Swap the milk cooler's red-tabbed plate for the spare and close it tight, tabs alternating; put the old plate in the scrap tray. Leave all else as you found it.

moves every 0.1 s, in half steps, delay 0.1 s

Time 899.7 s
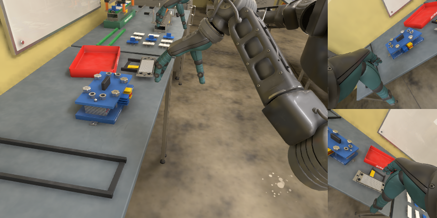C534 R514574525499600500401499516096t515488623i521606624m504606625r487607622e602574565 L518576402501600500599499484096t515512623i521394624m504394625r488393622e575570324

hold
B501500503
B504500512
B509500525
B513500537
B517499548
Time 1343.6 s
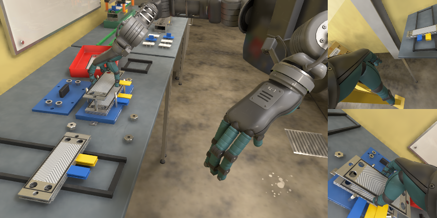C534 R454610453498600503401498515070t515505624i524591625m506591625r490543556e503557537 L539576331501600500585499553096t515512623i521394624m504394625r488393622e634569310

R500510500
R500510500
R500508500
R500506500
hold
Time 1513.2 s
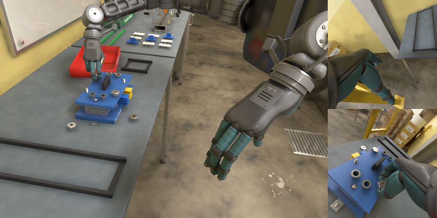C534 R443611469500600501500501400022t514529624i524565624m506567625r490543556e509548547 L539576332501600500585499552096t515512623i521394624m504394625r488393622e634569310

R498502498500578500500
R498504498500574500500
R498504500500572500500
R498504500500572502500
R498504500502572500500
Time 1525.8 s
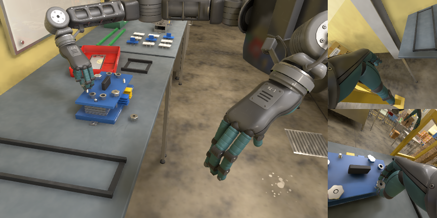C534 R438607443500600500570500429022t515529624i524567626m506564625r490544555e491554507 L539576331501600500585499553096t515512623i521394624m504394625r488393622e633570310

R500504500
R500506500
hold
hold
R500500502t501515496m500494498
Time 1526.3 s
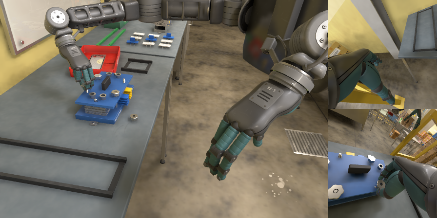C534 R438607443500600500570500429022t515529624i524567626m506564625r490544555e491555507 L539576331501600500585499552096t515512623i521394624m504394625r488393622e633570310

R500496502
R500496500
R500496498
hold
hold
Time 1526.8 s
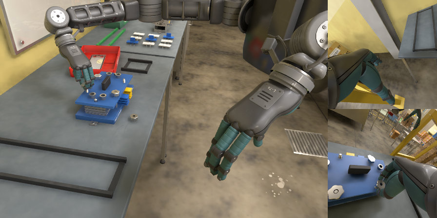C534 R438606443500600500570500429022t515529624i524567626m506564625r490544555e491554507 L539576331501600500585499553096t515512623i521394624m504394625r488393622e633570310

hold
R500502500
R500504500
R500506500
R500506500
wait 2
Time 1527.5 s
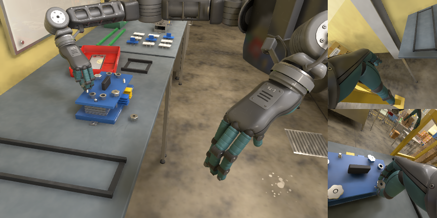C534 R438607443500600500570500429022t515529624i524567626m506564625r490544555e491555507 L539576331501600500585499553096t515512623i521394624m504394625r488393622e633570310

R502500500
R502496500
R502496502
R500496502
hold
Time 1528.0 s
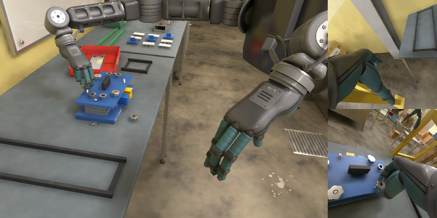C534 R438607443500600500570500429022t515529624i524567626m506564625r490544555e491554507 L539576331501600500585499552096t515512623i521394624m504394625r488393622e633570310

hold
hold
R500502498
R500504500t501514496i498490497
R500506500
R500506500
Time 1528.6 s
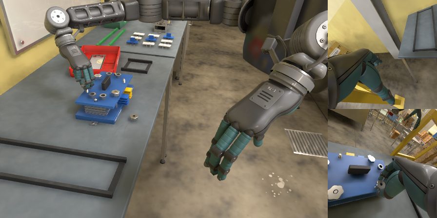C534 R438607443500600500570500429022t515529624i524567626m506564625r490544555e491555507 L539576331501600500585499553096t515512623i521394624m504394625r488393622e633570310

hold
hold
R502500500
R502496502
R502496502
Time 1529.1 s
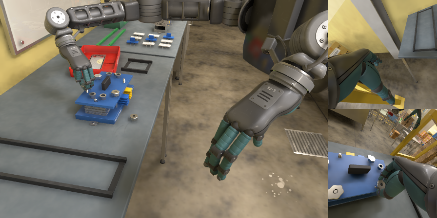C534 R438607443500600500570500429022t514528624i523566625m506564625r490544555e491555507 L539576331501600500585499552096t515512623i521394624m504394625r488393622e633570310

R502496500
hold
R500498500
hold
hold
R500502500
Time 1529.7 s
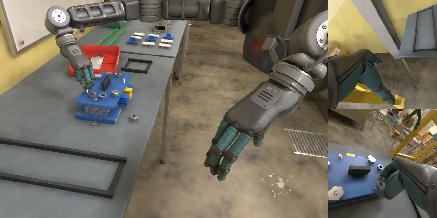C534 R439606443500600500570500429022t514528624i523566625m506564625r490544555e491555508 L539576331501600500585499553096t515512623i521394624m504394625r488393622e633570310

R500504500
R500506500
R500506500
hold
hold
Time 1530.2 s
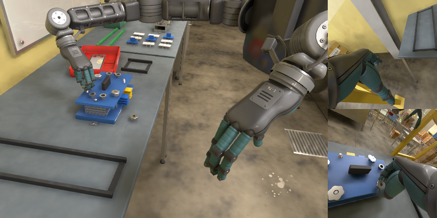C534 R439608443500600500570500429022t514528624i523566625m506564625r490544555e491555508 L539576331501600500585499553096t515512623i521394624m504394625r488393622e633570310

hold
R500502500
R500504500
R500504500
Rt503515496i499491498
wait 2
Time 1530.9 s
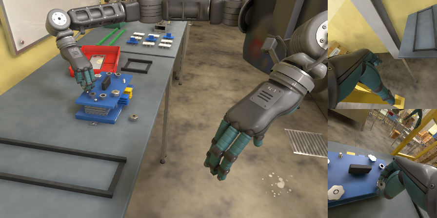C534 R439608443500600500570500429022t514528624i523566625m506564625r490544555e491555508 L539576331501600500585499553096t515512623i521394624m504394625r488393622e633570310

R500502500t502522493i498487496m500491497
R500506500t502524492i498486495m500490496
R500508500t502526491i498485495m500489496
R500506500500508500500
R500504500500542500500e510494551
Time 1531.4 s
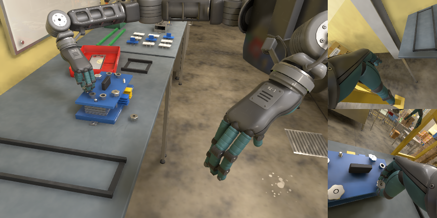C534 R439610443500600500570500429021t515528624i523566625m506564625r490544555e491556507 L539576331501600500585499553096t515512623i521394624m504394625r488393622e633570310

R500504500500580500500
R500504502500598500500
R500504500500602500500
R502504500500596500500e533482577
R502504500498588500500
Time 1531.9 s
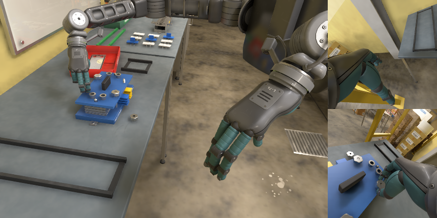C534 R438610443500600501512501401021t514528624i524565625m506563625r490544555e497554527 L539576331501600500585499552096t515512623i521394624m504394625r488393622e633570310

R502506500498580500500
R502506498498576500500
R502506498500574498500
R502506498500574498500t505526491i498487496
R502506498502576500500
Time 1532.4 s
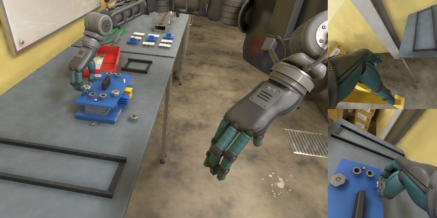C534 R439609443500600500442500419021t513528624i524565625m506563625r490544555e502550537 L539576332501600500585499552096t515512623i521394624m504394625r488393622e633570310

R502506498502578500500
R502508498502588500500
R502508498502598500500
R502506498502602502500e466498434
R500506498502604502500t507526491
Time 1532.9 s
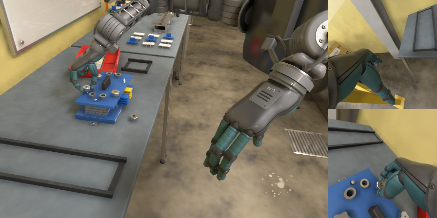C534 R439609443501600500402501482021t513528624i524564625m506563625r490544555e499550532 L539576332501600500585499553096t515512623i521394624m504394625r488393622e633570310

R500506498502604500500
R498506498502604500500
R498504498504604500500e477510406
R498504498504604500500
R498504498502604500500e487502407
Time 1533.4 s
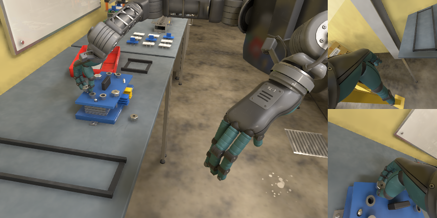C534 R439609443500600499427501568021t514527624i524564625m506563625r490544555e492552511 L539576331501600500585499553096t515512623i521394624m504394625r488393622e633570310

R498504498502598502500t505521494i498491497m500492497e492482414
R498502498502564502500t502507499i499497499m500497499e495476442
R496502498t500499500i500501500m500501500
R494500503500506500500t501496500i500503500m500502500e501486492 Le500496500
R492496503500496500500t501499500i500501500m500500499e500486500
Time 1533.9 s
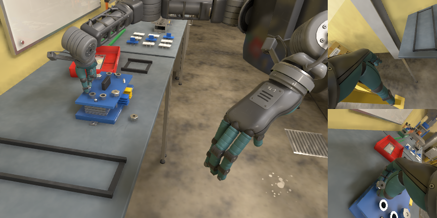C534 R439610443500600500484500599023t513526625i523565625m506564625r490544555e490549494 L539576331501600500585499553096t515512623i521394624m504394625r488393622e633570310

R494494503500460500500t501499500i500502500m500502500e502480530
R498498502500422500500t501497500i500503500m500505500r500499502
R502500504500402500500i500504500m500506500r500497506
R502502504500398500500t501498499r500497507e515482589
R502500502498398498500m500501500r500498507
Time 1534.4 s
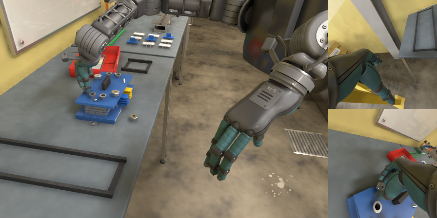C534 R438609443500600500441500581033t515521625i523569625m506570625r490542558e491545504 L539576331501600500585499552096t515512623i521394624m504394625r488393622e633569310

R500500500498398498500r500499505
R500500500498398500500t500501500i500501500r500500503e529500587
R502500500498398500500r500500502
R500498500498400500500
R498500500498402500500t500501500
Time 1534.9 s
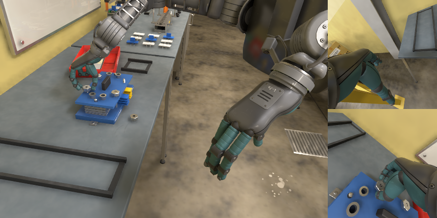C534 R438609443500600501400500500035t515521624i523571625m506571625r490540565e497543527 L539576331501600500585499552096t515512623i521394624m504394625r488393622e633569310

R498500500496412500500e523498540
R498498500496422498500
R496496500498426498500
R496498500498428500500
R498500500498430502500
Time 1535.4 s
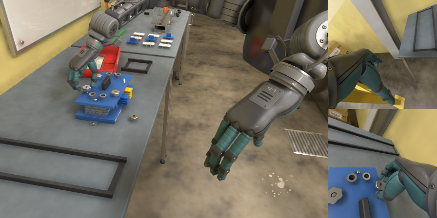C534 R438609444500600500430501429034t515522624i523571625m506571625r490540566e502545537 L539576331501600500585499553096t515512623i521394624m504394625r488393622e633570310

R498500500500428502500
R500500500500422500500e483534474 Le502500500
R500498498500418500500
R500502500500412500500
R500498498498404500500t500502500i500499500m501499500
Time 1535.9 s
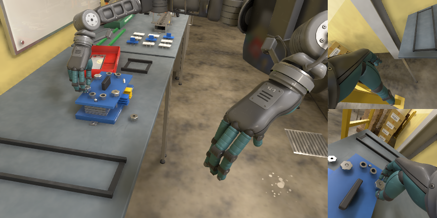C534 R438609444500600500491501400034t515522624i523571625m506571625r490540566e499551532 L539576331501600500585499552096t515512623i521394624m504394625r488393622e633570310

R500500498498398500500t500504500i500496500m501496500
R500500498500398502500
R500500500500426502500t500504500i500501500m500496500
R500500502502466500500t500503500m500496500
Rt500503500m500496500
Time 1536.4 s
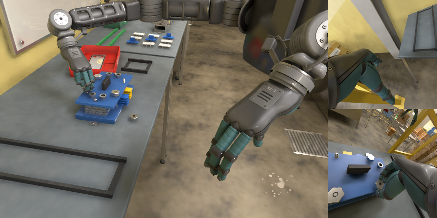C534 R438609443500600499568499427027t515526624i523570625m507567625r490540566e491555509 L539576331501600500585500553096t515512623i521394624m504394625r487393622e633570310

Rt500503500m500501500
Rt500503500
R498502502500502500500t500503500
R500502502500530500500t500504499i500498500m500495499
R500504502502570500500t500509497i500494499m499491497r500500497e520492584
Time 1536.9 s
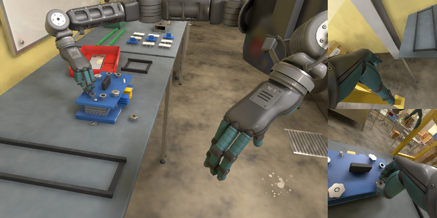C534 R438609443500600500570499429025t515530624i523572625m507568625r490540566e491555507 L539576331501600500585499552096t515512623i521394624m504394625r488393622e633570310

R500502504502596500500t501511497
R502502504500602500500t502513496i499493498m500492497r500500497
R502500500498598500500t503514495i499492498m500492497r500500497
R504500500498590500500t504517494i498491498m500492497r500500497
R504500498498584500500t504520493i498490498m500491497r500500497e524480548
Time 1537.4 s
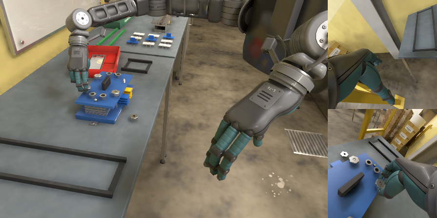C534 R438609444500600501500501400020t514532623i524570625m506564624r490540562e498553530 L539576331501600500585499552096t515512623i521394624m504394625r488393622e633570310

R502500496500578500500t504521493m500491497r500500497
R502500496500574500500t504521492
R502502496500572500500r500501497
R501502494500574500500t505522492
R501502494500576500500
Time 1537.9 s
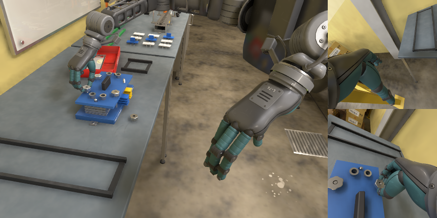C534 R438609444500600500434501425019t514531623i523568625m506563624r490540558e503549538 L539576332501600500585499552096t515512623i521394624m504394625r488393622e633569310

R499502494502584500500t505523492m500493497r500501499
R497502494502594500500
R497502494502600502500
R495502495502604502500t507523492r500501500
R493502495502604502500e464498414
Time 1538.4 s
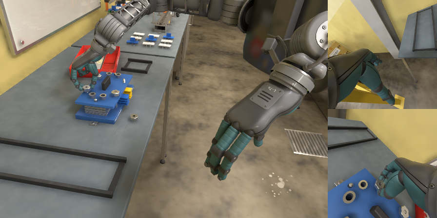C534 R439609444501600500400501494019t513530624i523567625m506562624r490542556e498549530 L539576332501600500585499553096t515512623i521394624m504394625r488393622e633569310

R491500495502604502500
R490498497504604502500
R490498497504604502500t510525491i499494498m499495498e478508402
R488498497502604502500e484506403
R488498499502602502500t510523493i499495499e491490408 Le498500500
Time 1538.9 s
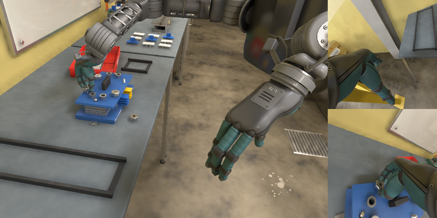C534 R439609444501600500437501577020t511529624i523566624m506562624r490543556e491550507 L539576331501600500585499553096t515512623i521394624m504394625r488393622e633569310

R488498501502576502500t505510498i500498500m501497500e496478432 Le500498500
Rt500499500i501500500m501500500e500480468
R487498506500478502500t500497500i500502500m501502500e501474512
R489498505500426500500t502496500i500504500m500503499e504468552
R494498503500396500500i500502500m500503499e507476580
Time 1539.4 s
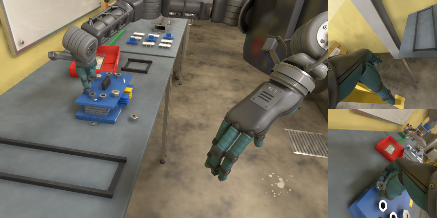C534 R439609443500600500476500597025t508525624i523567624m506565625r490543556e490546496 L539576331501600500585499552096t515512623i521394624m504394625r488393622e633570310

R500502502500388500500t502500500i500499500
R502502502500386498500t501502499
R502500502500386498500
R500498502498386500500t500503499
R500498502498386500500
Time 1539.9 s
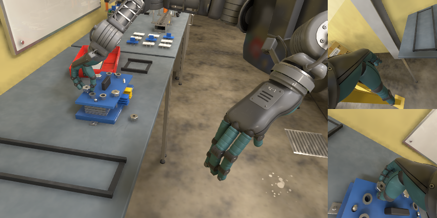C534 R438609443501600500406501534030t511522624i523568624m506568624r490543556e494543519 L539576331501600500585499552096t515512623i521394624m504394625r488393622e634569310

R500498500498394500500e535502572
R500498500498404500500
R498498498498412500500t501499500i500501500m500502500r500499503
R498498500498420500500t502498501i500502501m500503501r500499505
R498498500496428500500t503498501i501502501r500499505
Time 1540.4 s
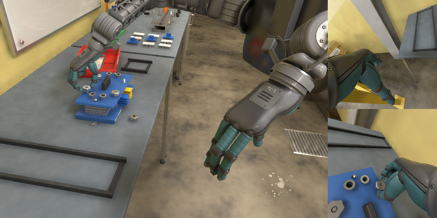C534 R438609443501600501416501446028t511524623i523568624m506568624r490543557e501545536 L539576331501600500585499553096t515512623i521394624m504394625r488393622e633570310

R498498500498430502500i501502500r500499505
R498498500498430502500m500501501r500499505
R498498500498428500500i500501500r500499504
R498498500498426500500t501500500e485530472 Le500498500
R500498498500416500500e476546454 Le500496500
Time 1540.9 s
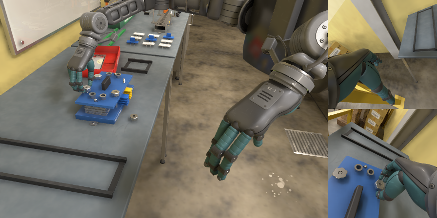C534 R438609444500600500467500406033t514522624i524570625m506571625r490541565e501548535 L539576331501600500585499553096t515512623i521394624m504394625r488393622e633570310

R502502498500404500500t501501500m500499500
R500502498500394500500t500504500i500495500m500495500
R498498498498390502500
R500498500498416502500t500504500i499500500m500495500
R500500502500460500500t500503501i500501500m500495500
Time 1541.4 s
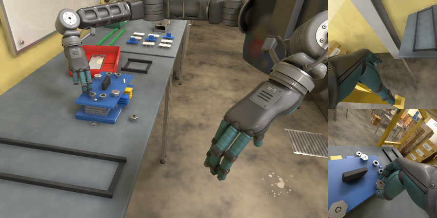C534 R438609443500600500552499414028t515525624i524570626m506567626r490540566e493556515 L539576331501600500585499553096t515512623i521394624m504394625r488393622e633569310

R498500504502490500500t500503501m500495500
Rt500504500m500499500
Rt500506500
R500502502502530502500t500507498i500496499m500495498
R500504502502572502500t501515495i499491498m500489496r500500498
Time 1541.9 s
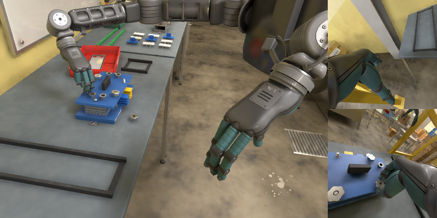C534 R438609443501600499566499425024t515529625i524571626m506566626r490540566e492557509 L539576331501600500585499552096t515512623i521394624m504394625r488393622e633569310

R502504504502600500500t502523492i498487497m500486495r500500497e535490609
R502502504500606498500t504525490i498486496m500486494
R504502502498598498500t505524491r500500497
R504502500498588500500r500500497
R506500497500580500500t508522492m499491496
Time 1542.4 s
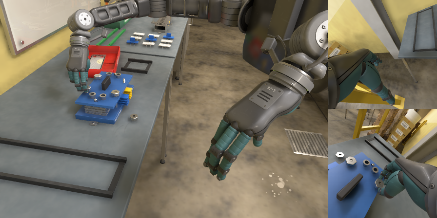C534 R437609444500600501492501400016t512533623i524568625m506561625r490540562e499555531 L539576331500600500585499552096t515512623i521394624m504394625r488393622e633569310

R508500497500578500500i498487496r500500497
R507500495498576500500e510484519
R505502493500574500500
R505502491500576500500t510523491m500494497r500501498
R503500492500582500500
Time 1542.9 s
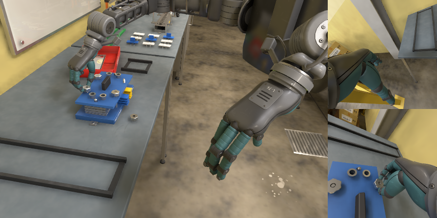C534 R438609445500600501429501430014t511533623i524568625m505558624r490540558e503551538 L539576332501600500585499552096t515512623i521394624m504394625r488393622e633569310

R503500490500586500500
R501502490500596500500t511523491m500496498r500501499
R499500488500606502500
R497500488502612502500
R495498489502614502500t512525491m500498500r499501499e461504396
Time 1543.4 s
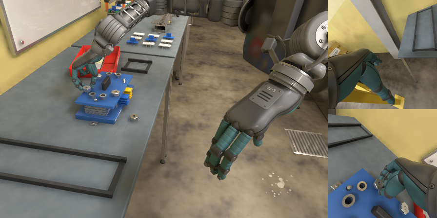C534 R439609445501600500400501506014t511532624i524566624m505556623r490542556e498552528 L539576332501600500585499552096t515512623i521394624m504394625r488393622e633569310

R491498489502614504500t507524491i498491498m500495498
R489498489502614504500
R489498491500614502500e484500397
R489498493500608502500t511518494i499494498m500495497e488474401
R487494493502574504500t506505499i500498499m500498499e496470432
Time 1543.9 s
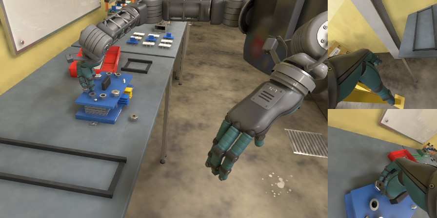C534 R440610444501600500453501588010t503535622i523563624m505557623r489543556e490554503 L539576332501600500585499553096t515512623i521394624m504394625r488393622e633569310

R485492496500528504500t503496502i500502500m500501500e498476468 Le500502500
R486494498498468502500t504493502i500504500m500502500e500474516
R486494498498418500500t505492501i500505500m500504500e505472562
R492496499498392500500t511489502i500508501m500510501r500498504e510474587
R498500498498386500500t515491502i500504501m501511501r501497506e515490595
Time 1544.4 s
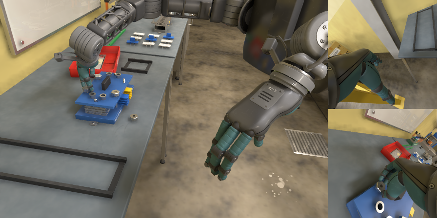C534 R438610444500600500456500590022t500528622i523567624m505562624r489543556e490547501 L539576331501600500585499552096t515512623i521394624m504394625r488393622e633569310

R500500500500384500500t517494501i500501501r501498508
R502500500498386500500t513497501i500499501m501503501
R502500500498386500500t503502500r500500504
R502500500498388500500t497503500m500499500e538502586
R500500500498398500500r500500502
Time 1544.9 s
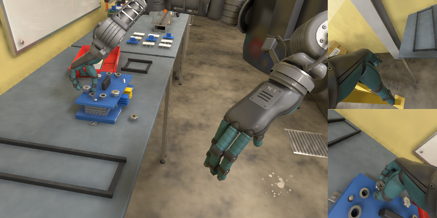C534 R438609444500600500400500508038t520519624i523571626m506572626r490540564e497546526 L539576331501600500585499552096t515512623i521394624m504394625r487393622e633569310

R498496498496410500500t497502500i500501500
R498498498498418498500
R500500500498424498500
R498500500498426500500
R498498502498426500500e497502494
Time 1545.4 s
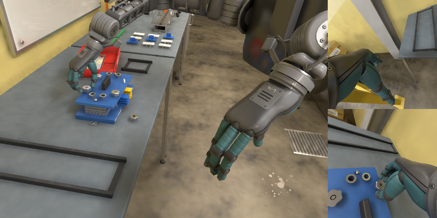C534 R438609443501600501427501432034t515522624i523572626m506571625r490540566e502548537 L539576331501600500585499553096t515512623i521394624m504394625r488393622e633570310

R498498500498426500500
R498498498498428502500e487520477 Le502500500
R500500498498426502500e482538466
R502500500500414500500
R500502500500400500500t500503500i500495500m500497500
